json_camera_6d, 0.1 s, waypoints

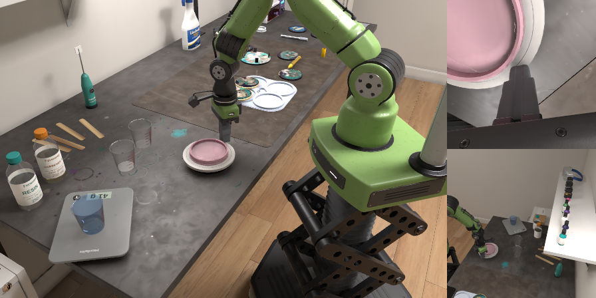R 4 -34 1152, 0 81 59, -36 -55 76, 0. Camera 691, -1 -81 -59
{"arm": {"position": [0.004, -0.034, 1.152], "rotation": [-0.933, 0.215, -0.290, -0.361, -0.547, 0.755], "gripper": 0.000}}

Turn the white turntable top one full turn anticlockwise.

{"arm": {"position": [-0.026, -0.040, 1.160], "rotation": [-0.933, 0.219, -0.287, -0.361, -0.551, 0.752], "gripper": 0.000}}
